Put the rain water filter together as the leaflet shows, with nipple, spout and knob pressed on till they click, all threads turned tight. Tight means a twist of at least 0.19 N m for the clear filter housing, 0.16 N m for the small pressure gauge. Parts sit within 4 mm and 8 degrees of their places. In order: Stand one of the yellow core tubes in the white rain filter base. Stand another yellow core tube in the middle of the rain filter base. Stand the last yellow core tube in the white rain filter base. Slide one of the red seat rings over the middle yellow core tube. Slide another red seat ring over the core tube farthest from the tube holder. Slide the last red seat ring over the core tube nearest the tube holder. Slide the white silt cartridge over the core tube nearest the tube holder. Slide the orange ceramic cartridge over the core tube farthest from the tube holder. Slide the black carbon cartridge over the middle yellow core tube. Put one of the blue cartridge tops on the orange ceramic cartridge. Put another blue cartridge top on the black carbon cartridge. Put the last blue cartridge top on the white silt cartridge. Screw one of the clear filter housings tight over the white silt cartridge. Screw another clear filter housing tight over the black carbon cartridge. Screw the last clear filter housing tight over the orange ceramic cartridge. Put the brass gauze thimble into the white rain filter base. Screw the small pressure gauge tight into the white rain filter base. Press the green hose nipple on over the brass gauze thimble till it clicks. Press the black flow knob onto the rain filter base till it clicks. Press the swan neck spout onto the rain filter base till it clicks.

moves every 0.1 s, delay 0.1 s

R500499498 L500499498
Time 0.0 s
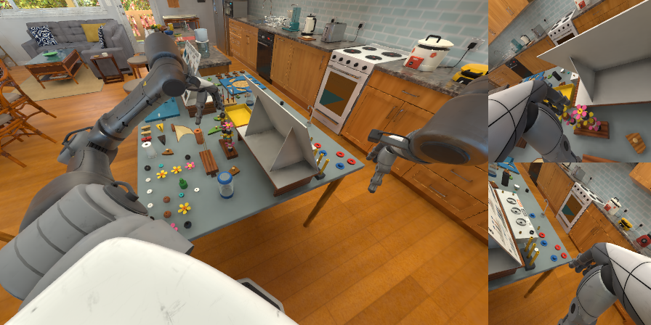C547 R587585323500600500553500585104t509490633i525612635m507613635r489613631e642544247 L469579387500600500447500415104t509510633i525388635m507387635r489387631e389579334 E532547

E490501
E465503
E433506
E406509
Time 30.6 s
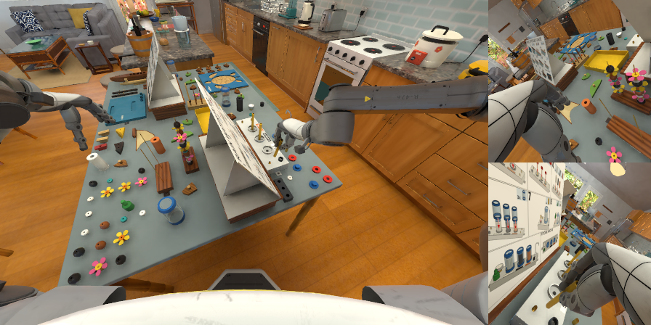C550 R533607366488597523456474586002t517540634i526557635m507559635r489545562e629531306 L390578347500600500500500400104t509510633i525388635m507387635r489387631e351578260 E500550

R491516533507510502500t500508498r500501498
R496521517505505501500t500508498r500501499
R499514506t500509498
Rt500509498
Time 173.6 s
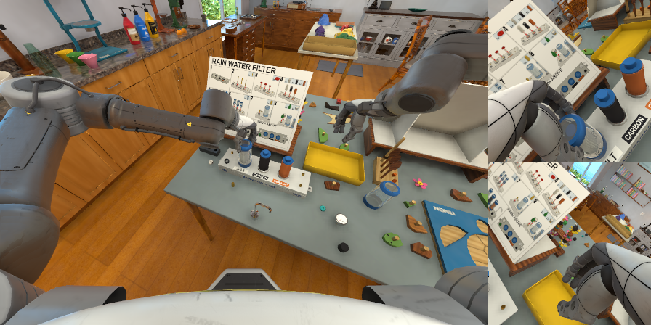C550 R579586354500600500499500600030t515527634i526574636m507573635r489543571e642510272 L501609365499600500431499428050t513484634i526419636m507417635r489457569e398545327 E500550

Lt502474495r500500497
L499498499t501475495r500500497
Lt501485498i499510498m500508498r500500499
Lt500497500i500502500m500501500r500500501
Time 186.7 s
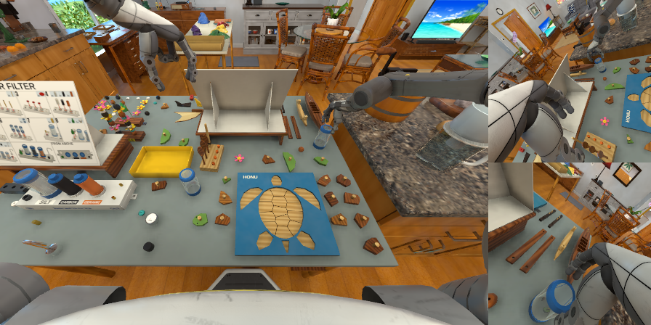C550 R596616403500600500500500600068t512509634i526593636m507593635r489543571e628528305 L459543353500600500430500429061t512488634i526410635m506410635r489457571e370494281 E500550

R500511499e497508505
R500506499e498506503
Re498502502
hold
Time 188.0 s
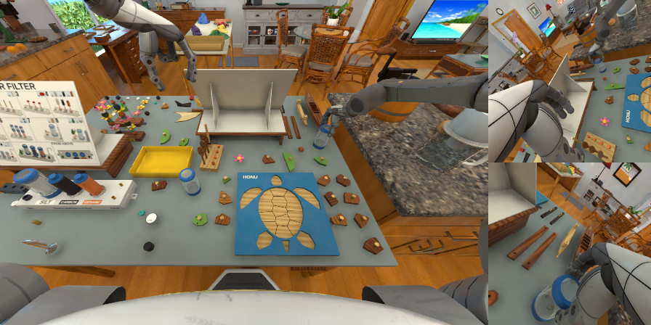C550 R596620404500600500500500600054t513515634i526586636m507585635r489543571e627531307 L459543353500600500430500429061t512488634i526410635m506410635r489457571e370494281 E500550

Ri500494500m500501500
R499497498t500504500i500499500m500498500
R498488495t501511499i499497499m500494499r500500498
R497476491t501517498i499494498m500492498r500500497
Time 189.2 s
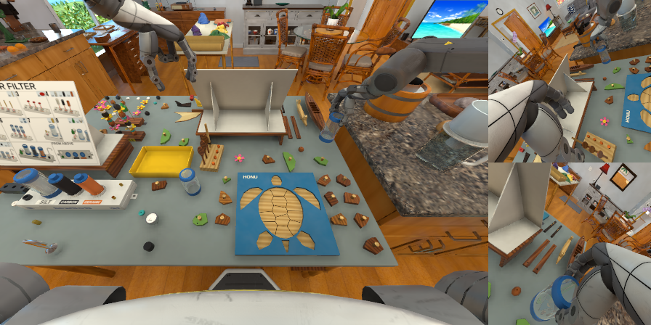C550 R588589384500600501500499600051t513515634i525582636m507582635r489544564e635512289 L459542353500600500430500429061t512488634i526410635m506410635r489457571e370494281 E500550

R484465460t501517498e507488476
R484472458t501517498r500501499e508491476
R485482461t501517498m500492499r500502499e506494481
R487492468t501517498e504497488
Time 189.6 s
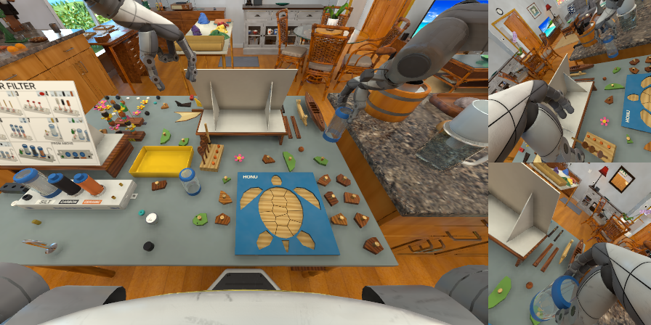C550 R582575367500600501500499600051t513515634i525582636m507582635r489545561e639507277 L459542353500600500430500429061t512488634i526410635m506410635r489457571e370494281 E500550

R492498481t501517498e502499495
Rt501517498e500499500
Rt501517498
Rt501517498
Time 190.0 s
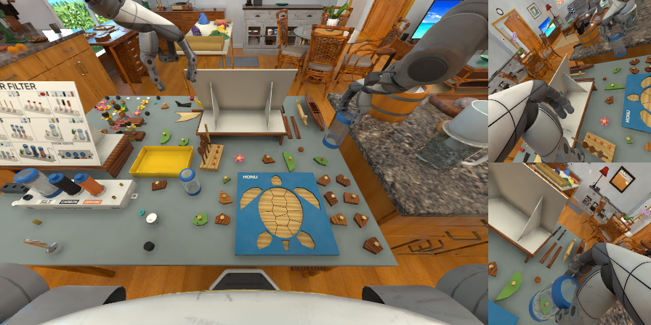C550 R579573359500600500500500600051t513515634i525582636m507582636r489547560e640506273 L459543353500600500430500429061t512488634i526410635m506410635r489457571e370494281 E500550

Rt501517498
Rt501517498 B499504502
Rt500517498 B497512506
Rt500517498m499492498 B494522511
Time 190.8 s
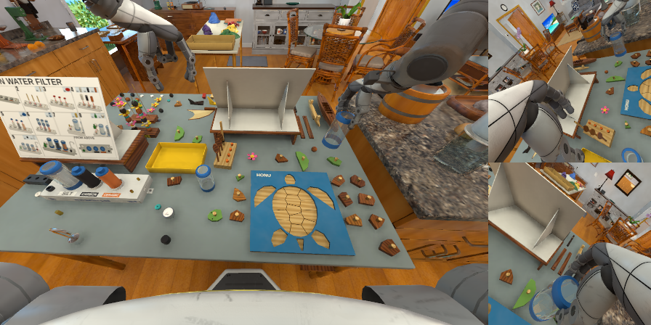C550 R578573359500600500500500600051t513515634i525582636m506582636r489547560e639506273 L458543353500600500430500429061t512488634i526410635m506410635r489457571e369494280 E500550

Rt500517498 B483556529
Rt500517498 B482560531
Rt500517498 B481564533
Rt500517498 B480567535
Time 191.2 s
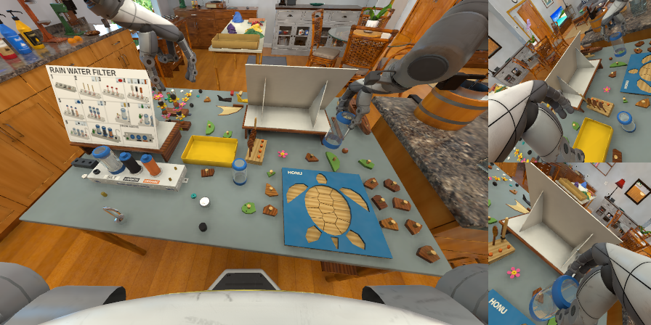C550 R578573359500600500500500600051t513515634i525582636m506582636r489547560e639506273 L458543353500600500430500429061t512488634i526410635m506410635r489457571e369494281 E500550

Rt500517498i500492499 B479567535
Rt500517498 B479567534
Rt500517498 B480565533
Rt500517498 B481563533
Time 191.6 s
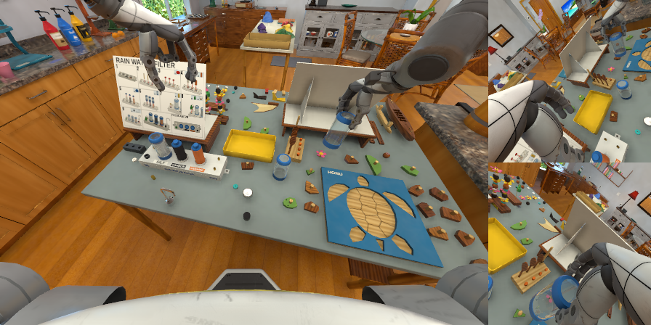C550 R579573359500600500500500600051t513515634i526582636m506582636r489547560e640506273 L459543353500600500430500429061t512488634i526410635m506410635r489457571e370494281 E500550

Rt500517498m500492498 B483559531
Rt500517498 B484554528
Rt500517498 B486548525
Rt499517498 B488541521
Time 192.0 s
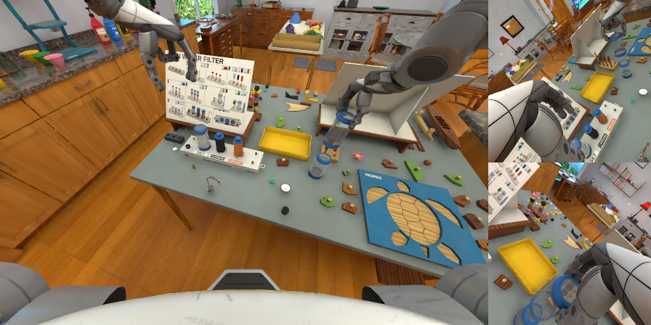C550 R579573359500600500500500600051t513515634i526582636m506582636r489547560e641506273 L459543353500600500430500429061t512488634i526410635m506410635r489457571e371494281 E500550

Rt499517498 B490534517
Rt499517498 B493526513
Rt499517498 B495517509
Rt499517498 B498508504
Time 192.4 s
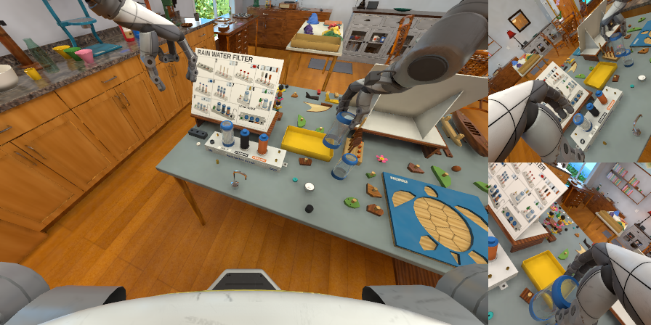C550 R579573359500600500500500600051t513515634i526582636m507582636r489547560e641506273 L459543353500600500430500429061t512488634i526410635m506410635r489457571e371494282 E500550

Rt499517498
Rt499517498
Rt499517498
Rt499517498
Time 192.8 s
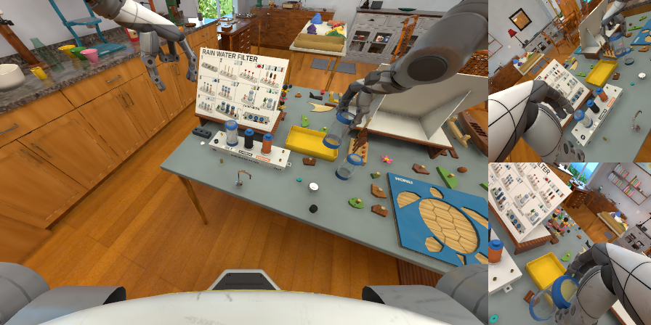C550 R579574359500600500500500600051t513515634i526582636m507582636r489547560e640506273 L459543353500600500430500429061t512488634i526410635m506410635r489457571e370494281 E500550

Rt499517498
Rt499517498
Rt499517498
Rt499517498
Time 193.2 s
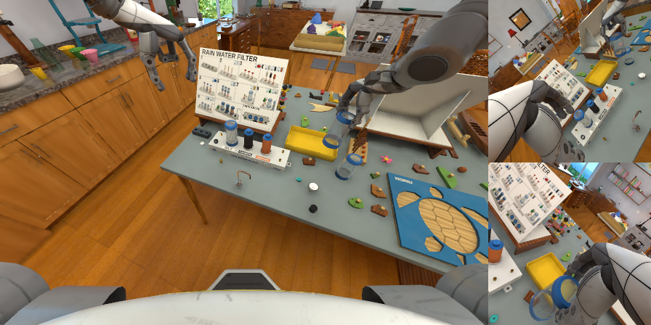C550 R579573359500600500500500600051t513515634i526582636m507582636r489547560e640506273 L459543353500600500430500429061t512488634i526410635m506410635r489457571e370494281 E500550

Rt499517498
Rt499517498
R489497503t499517498 L490496501
R475496509t499517498 L478492505
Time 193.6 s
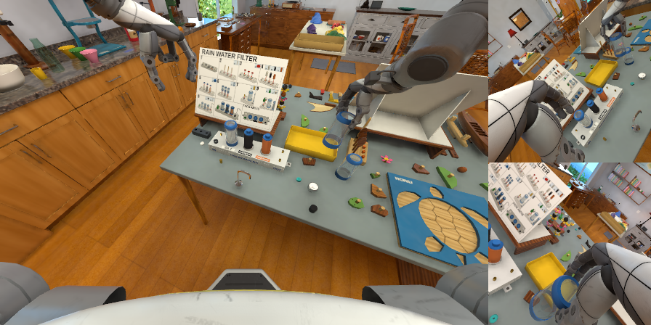C550 R578573359500600500500500600051t513515634i526582636m507582636r489547560e640506273 L459543353500600500430500429061t512488634i526410635m506410635r489457571e370494281 E500550

R462496515t499517497 L464490511
R453496518t499517497 L454490515
R449496520t499517498e465487544 L449492516
R449497520t499517498e461488543 L449495515
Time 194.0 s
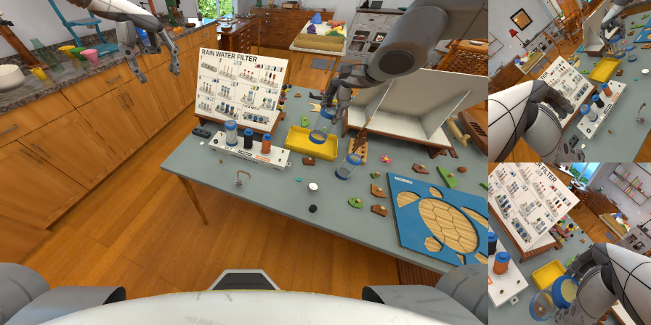C550 R564572365500600499500501600051t513515634i526582636m507582636r489547560e631502287 L445539358500600500430500429061t512488634i526410635m506410635r489457571e366497277 E500550

R450499519t499517498e460491541 L455499513
R451500519t499517498e459495539 L465502510
R452501520t499517498e457498537 L479502506
R451502520t499517498e456500534
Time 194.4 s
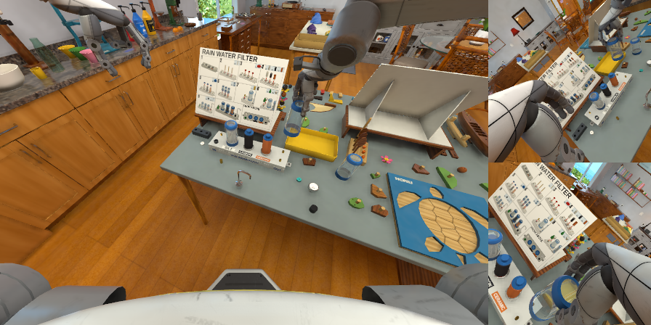C550 R543572374500600499500501600051t513515634i526582636m507582636r489547560e615498304 L426539364500600500430500429061t512488634i526410635m506410635r489457571e362501272 E500550

R451503519t499517498e455502531 L500499499
R452504519t499517498e454505529
R452505520t499517497m500492497
R452506520t499517497
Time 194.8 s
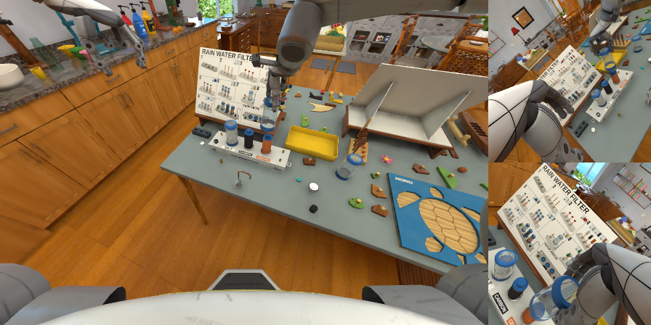C550 R521574383501600499500501600051t513515634i526582636m506582636r489547560e595498317 L424539364500600500430500429061t512488634i526410635m506410635r489457571e362502272 E500550

R464511515t499517498i499492499
R479517508t499517497m500492498
R493514503t499517498
Rt499517498
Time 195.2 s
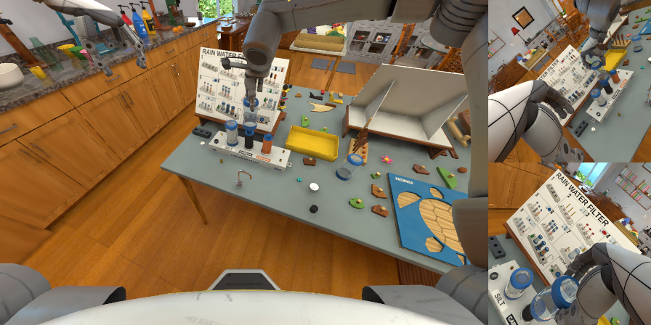C550 R505579389501600499500501600051t513515634i526582636m507582635r489547560e580502325 L424539364500600500430500429061t512488634i526410635m506410635r489457571e362502272 E500550

Rt499517498
Rt499517497
R500499499501499500500t499517497
Rt499517497
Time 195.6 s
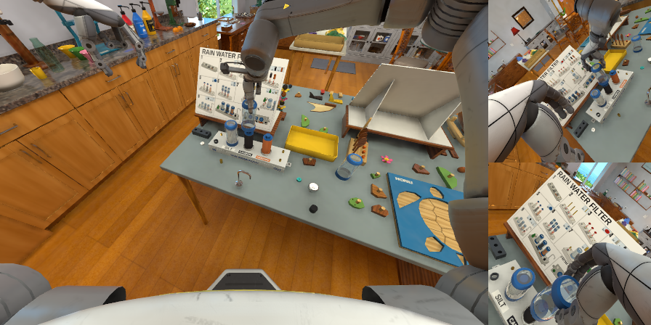C550 R505581390500600500500500600051t513515634i526582636m507582635r489547560e579503326 L424539364500600500430500429061t512488634i526410635m506410635r489457571e362502272 E500550

Rt499517498 L502499499
Rt499517498 L504499499
Rt499517498
Rt499517498
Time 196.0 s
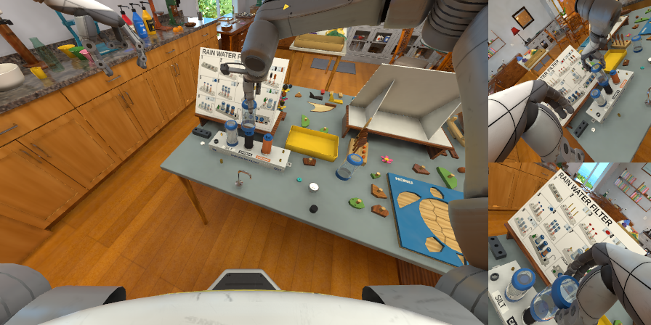C550 R504581390500600500499500600051t513515634i526582636m507582635r489547560e579503326 L424539364500600500430500429061t512488634i526410635m506410635r489457571e362502272 E500550

Rt499517498
Rt499517498
R501500499t499517498
R503503499500500499500t499517498
R504507500t499517498
R502510500499500499500t499517498
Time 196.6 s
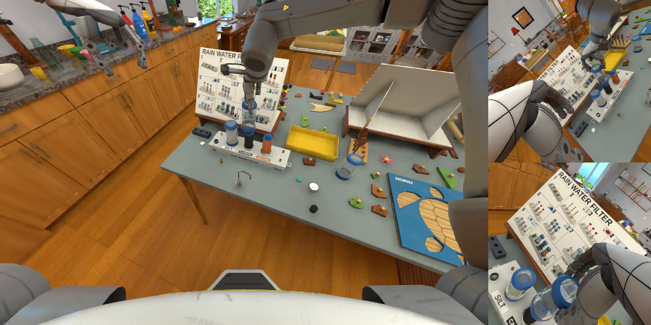C550 R505582390501600500499500600051t513515634i526582636m507582635r489547560e579503326 L424539364500600500430500429061t512488634i526410635m506410635r489457571e362502272 E500550

R501515499t499517498
R501523498t499517498
R502531498t499517497
R502534499t499517497
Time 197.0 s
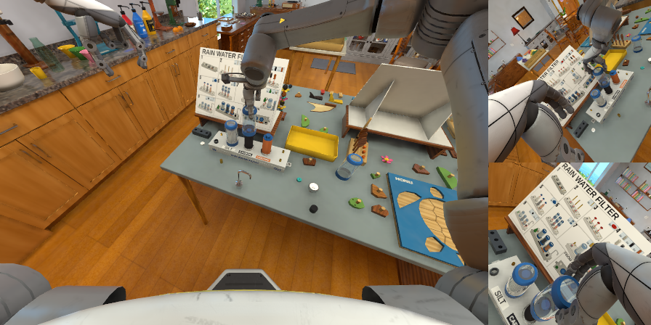C550 R505589390502600499499501600051t513515634i526582636m507582635r489547560e578507328 L425539364500600500430500429061t512488634i526410635m506410635r489457571e362502272 E500550

R501532499t499517498e492517508
R501526499t499517498e492513506
R501521498t499517498
R501513498t499517498
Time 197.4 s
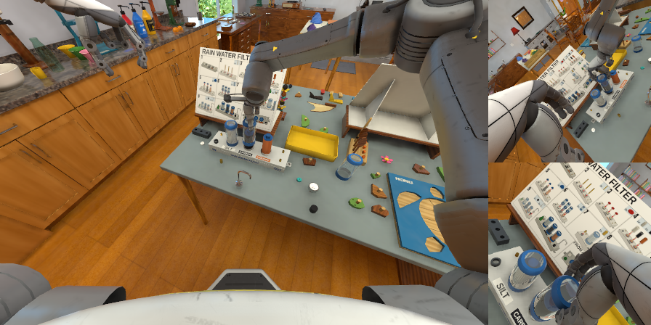C550 R505603390502600499499501600051t513515634i526582636m507582635r489547560e576513330 L425539364500600500430500429061t512488634i526410635m506410635r489457571e362501272 E500550

R501507499t499517498
R501505499t499517498
R501504499t499517498
R501502499t499517498
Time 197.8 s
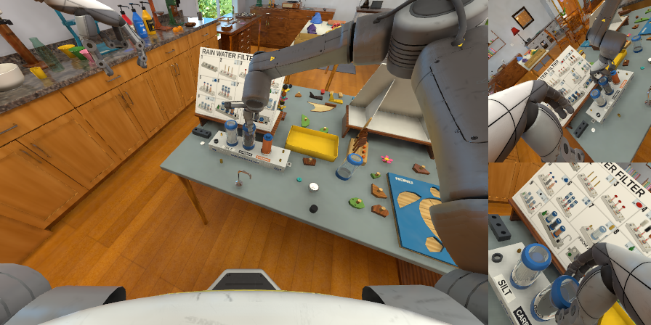C550 R505607390502600499500501600051t513515634i526582636m507582635r489547560e575516331 L425539364500600500430500429061t512488634i526410635m506410635r489457571e362501272 E500550

Rt499517498
Rt499518498 L501499499
Rt499517498
R501500499501507501500t499517498
R501500499501528501500t499517498
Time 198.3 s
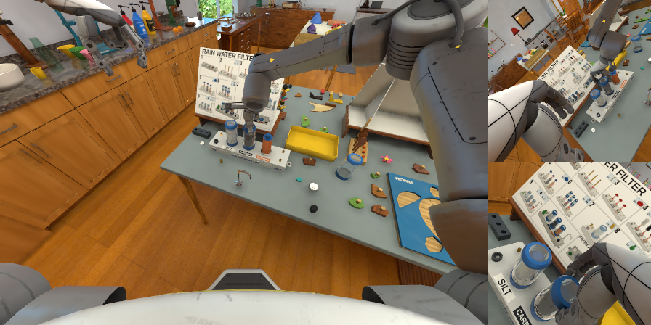C550 R505608390502600499500501600051t513515634i526582636m507582635r489547560e575516332 L424539364500600500430500429061t512488634i526410635m506410635r489457571e362501272 E500550

R501499499501547501500t499517498
R500499499501555501500t499518498
R500500499501556500500t499518497
R500500499501556499500t499518497
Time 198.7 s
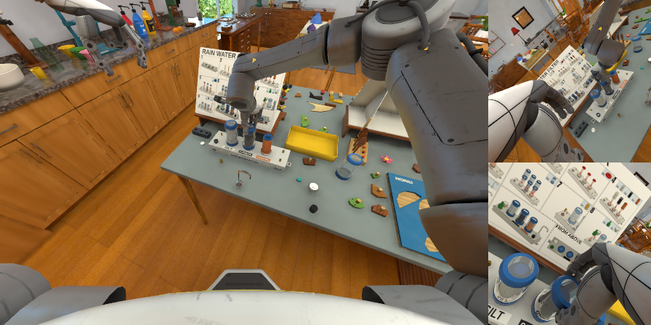C550 R505608390499600500554501584051t513515634i526582636m507582635r489547560e562518334 L424539365500600500430500429061t512488634i526410635m506410635r489457571e362501273 E500550

R500499499500549499500t499517498i499492499
R500499500500528500500t499517498
R500499500501510500500t499517498
Rt499517498
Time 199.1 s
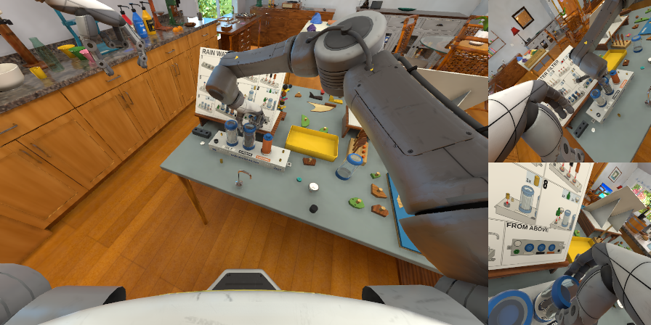C550 R505608390500600500594500534051t513515634i526582636m507582635r489547560e548526335 L425539365500600500430500429061t512488634i526410635m506410635r489457571e363501272 E500550

Rt499517498
Rt499511499i499494499m500495499
R500499500500500500500t500503500i500499500m500499500
Rt500499500i500501500m500501500
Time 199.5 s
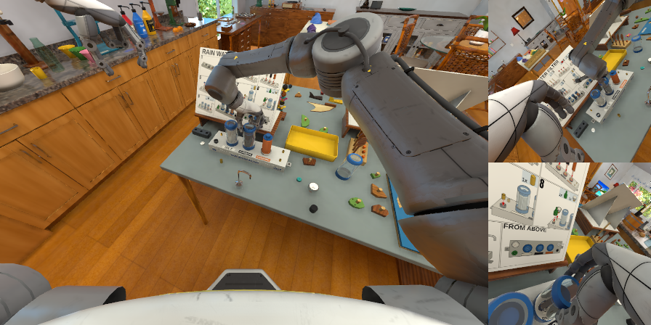C550 R505608390500600500595500533051t513515634i526582636m507583635r489547560e547526335 L425539365500600500430500429061t512488634i526410635m506410635r489457571e362501273 E500550

hold
R500497501502495498500t500499500
R498494505506480491500t500499500i500501500m500501500
R495491507511466486500t499496500i500503500m500503500
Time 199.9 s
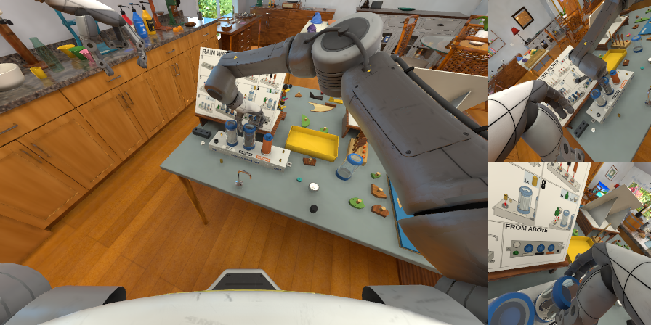C550 R505608390501600501594499535055t512513634i526584636m507585635r489547560e547525335 L425539364500600500430500429061t512488634i526410635m506410635r489457571e362501272 E500550

R492490506513459483500t499496500i500507500m500506500r500498504
R493491509512464485500r500499505
R498494520507479492500r500499506
R507498530r500499506
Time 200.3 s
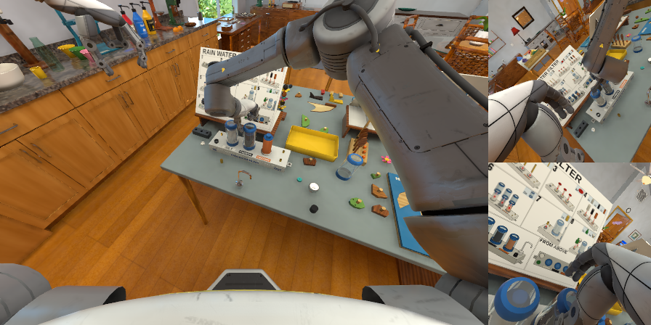C550 R503604395517596523560472575067t511506634i526590636m507590635r489546563e544516332 L425539364500600500430500429061t512488634i526410635m506410635r489457571e363501273 E500550

R522500529500500500500t501507500r500499505
R535500518t502511500r500498504
R546500498t502513500
R542499477t501505499e527483497
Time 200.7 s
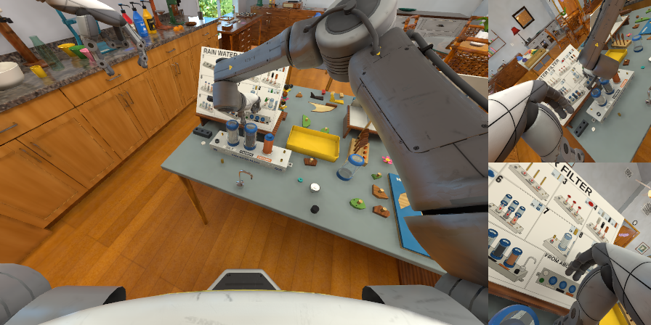C550 R509604406518595525556469577065t512509634i526591636m507590635r489544570e549517332 L425540364500600500430500429061t512488634i526410635m506410635r489457571e364501272 E500550

R523499463t500497500e515484496
R501500461t499495500
R481501469t499496501
R470501480
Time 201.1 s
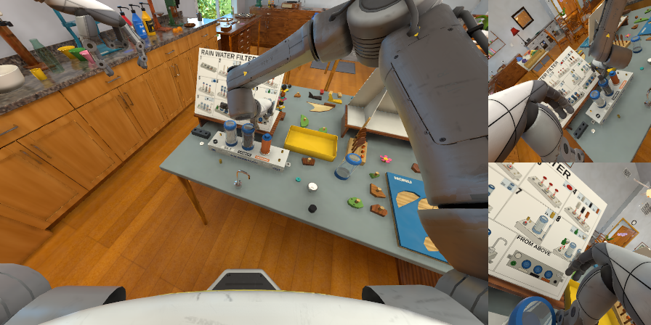C550 R517604395517595526555469578060t513514633i526591636m507591635r489543571e554510332 L424539364500600500430500429061t512488634i526410635m506410635r489457571e361502273 E500550

R466501496
R469501513t500500501
R479501527t500503500
R493502533t501506500
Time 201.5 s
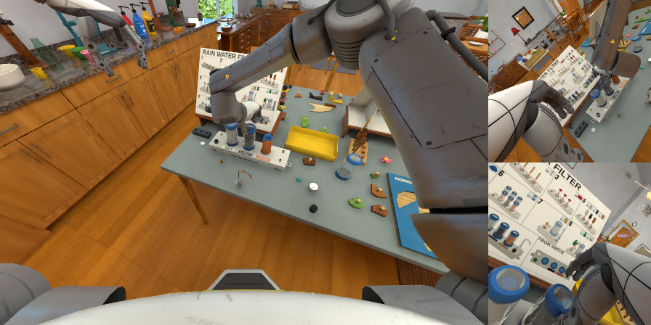C550 R505604392518595525554469578069t511506634i526591636m507591635r489543571e546513332 L425539365500600500430500429061t512488634i526410635m506410635r489457571e362502273 E500550

R511501533t501508500
R527500526t502510500
R541500511t502511500
R544500491t501506500
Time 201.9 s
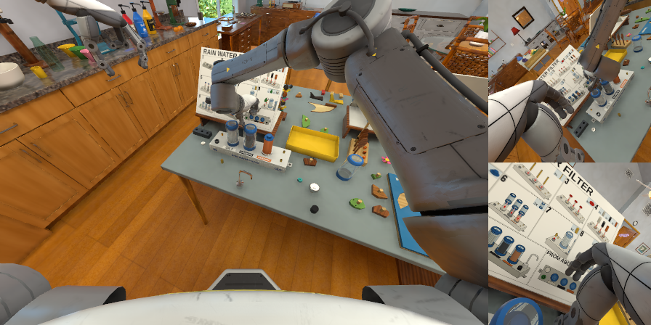C550 R506605405518595525556470577064t512510634i526591636m507591635r489543571e546518332 L425540364500600500430500429061t512488634i526410635m506410635r489457571e364501272 E500550

R532499472
R514499463t499496500
R493500464t499495500
R478501472t499495500
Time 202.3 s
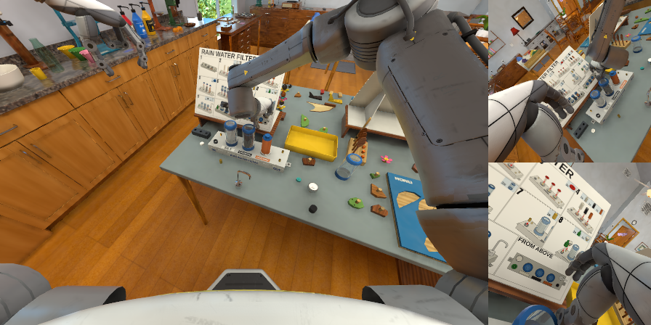C550 R518605397517595526555469578058t513517634i526591636m507591635r489543571e555511332 L425539364500600500430500429061t512488634i526410635m506410635r489457571e361502272 E500550

R468501486t499495500
R464500502t499495500
R470501519
R482502530
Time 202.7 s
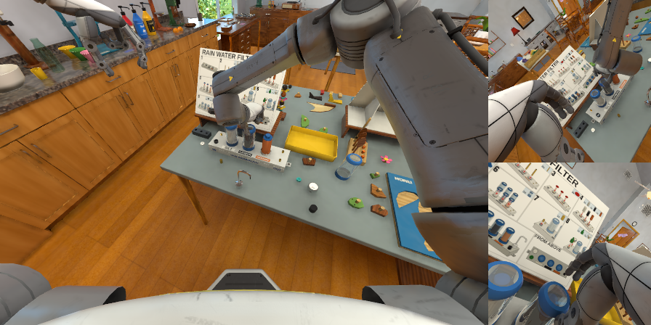C550 R507605391518595525554469578067t512507634i526591636m507591635r489543571e547512332 L424539365500600500430500429061t512488634i526410635m506410635r489457571e362502273 E500550

R500501534t501506501
R517500532t501508501
R533500521t502510501
R543500505t502512500
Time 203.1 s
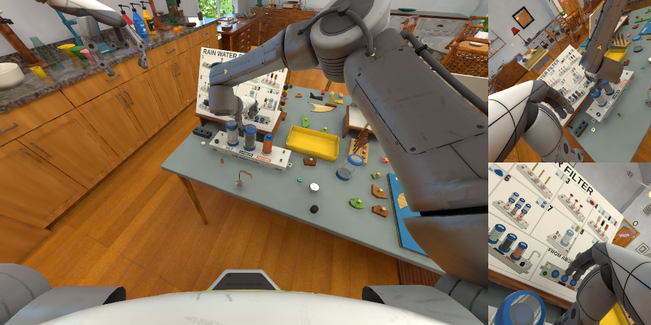C550 R504606404517595524555470578071t511503634i526591636m507591635r489543571e545518333 L425539365500600500430500429061t512488634i526410635m506410635r489457571e363501272 E500550

R541499483t501503500
R527499468t500497500
R506500463t499496500
R487500465t499495500
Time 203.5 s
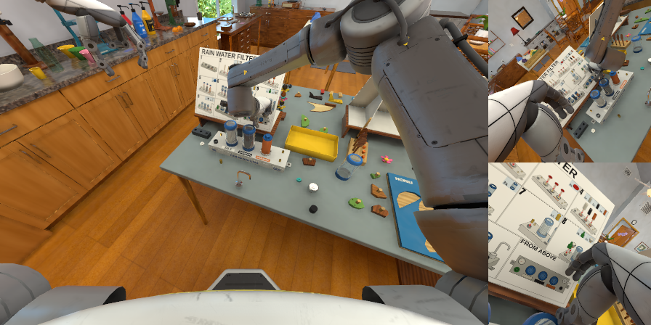C550 R518606400517595525555469577058t513517634i526591636m507591635r489543571e555513332 L425539364500600500430500429061t512488634i526410635m506410635r489457571e361501272 E500550

R472501474
R465500488t499495500
R466500508
R474500525t500499500
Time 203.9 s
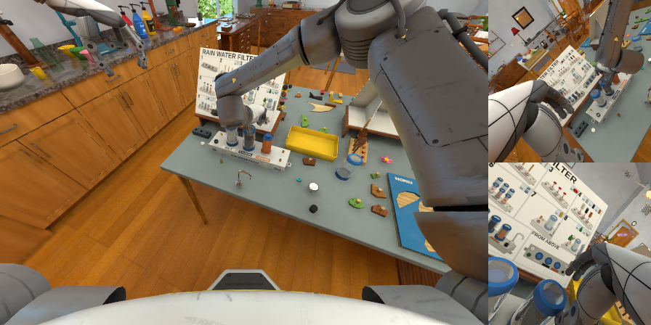C550 R509606389518595525554469578064t512510634i526591636m507591635r489543571e549512332 L424539365500600500430500429061t512488634i526410635m506410635r489457571e362502273 E500550

R485500537t500502500
R500500540t501505500
R522500533t501507500
R539498518
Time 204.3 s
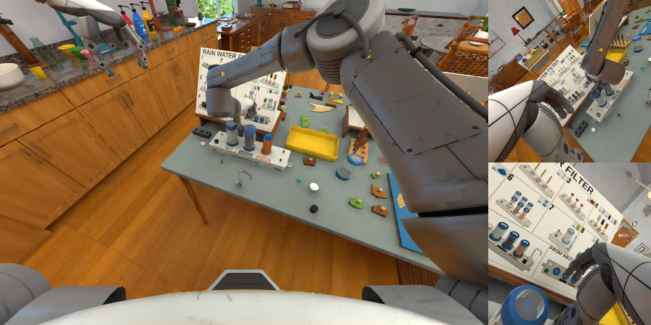C550 R502606403518595524555470578067t512508634i526591636m507591635r489543571e543519333 L425539365500600500430500429061t512488634i526410635m506410635r489457571e363501273 E500550

R542498494t500501500
R535498473
R522499460
R506500457t499494500e503486495
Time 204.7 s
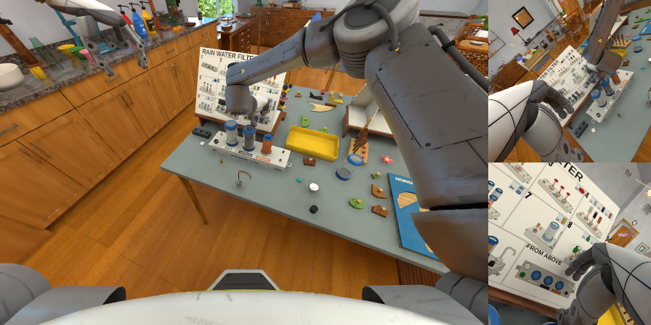C550 R517606403518595525555469577058t513516634i526591636m507591635r489543571e554515332 L425539364500600500430500429061t512488634i526410635m506410635r489457571e362501272 E500550

R483500462t499494500
R470501474497495500500t500498500
R475504492489480502500
R486506505482466505500t500501500
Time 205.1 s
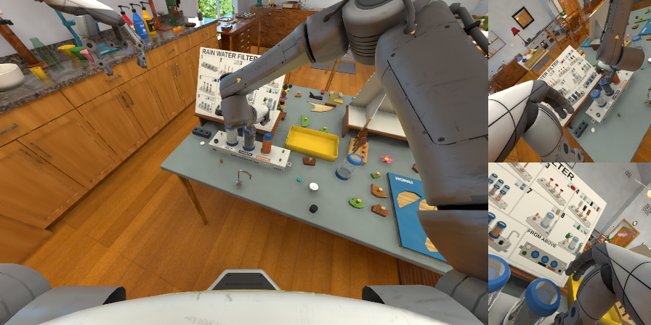C550 R513606388517595525553470579064t512510634i526591636m507591635r489543571e553510331 L424539365500600500430500429061t512488634i526410635m506410635r489457571e362501273 E500550

R493507508479460507500
R494505506482464507500
R496501504490478505500
hold
